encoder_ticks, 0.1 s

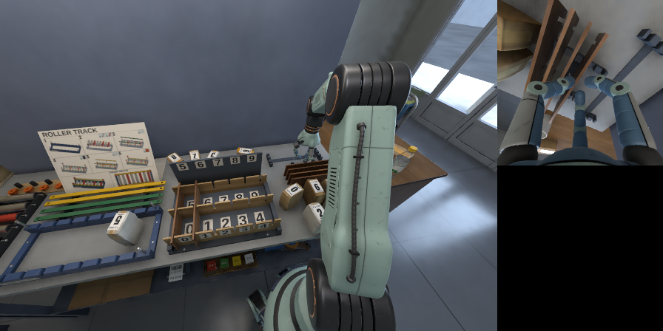R joints 40 32 89 4 58 -22, 393 -342 970, -7 3 -100, 93 -35 -8, 18, tips 0 -18 146, 14 8 146, -15 8 146. Torso joints 279. Base. Head -30 47. Camera 41 170 1528, 58 -34 -74, -51 -86 0
2502,2411,3058,2098,2707,1801,18,0,-18,146,14,8,146,-15,8,146,279,0,0,2048,1702,2588

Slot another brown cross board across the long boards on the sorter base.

2501,2419,3062,2099,2695,1801,18,0,-18,146,15,9,146,-15,8,146,278,0,0,2048,1702,2587
